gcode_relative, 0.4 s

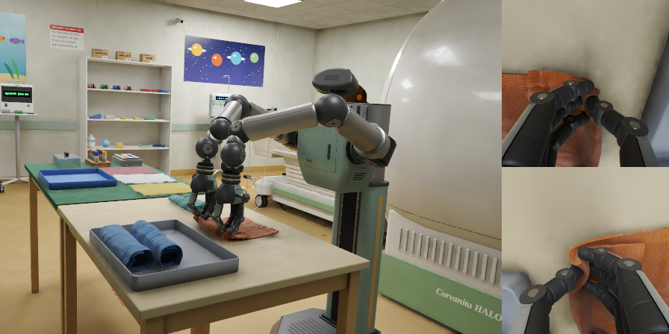R 634 -14 838, 5 1 -100, -100 0 -5, 3, tips 0 -11 145, 23 1 145, 0 10 148, -23 1 145. L 629 158 837, 5 0 -100, 100 0 5, 2, tips 0 9 146, 23 1 144, 0 -10 148, -23 0 145. Base. Camera 1292 1311 1233, -53 -83 -15, -84 53 5

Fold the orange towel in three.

T1 G91 G1 X-1.7 Y0.0 Z12.1 A-0.2 B-0.9 C0.0 S0.0
T2 G91 G1 X-2.4 Y0.2 Z11.5 A-0.1 B-0.8 C0.0 S0.0
